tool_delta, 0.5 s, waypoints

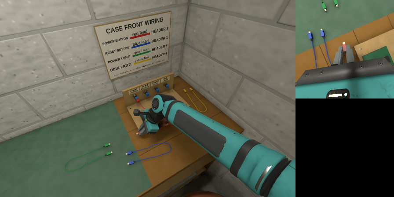R -67 604 364, -51 86 -4, -26 -11 96, 11. Camera 658, -4 71 71, 100 5 0

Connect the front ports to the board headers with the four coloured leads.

R461538438485458420489
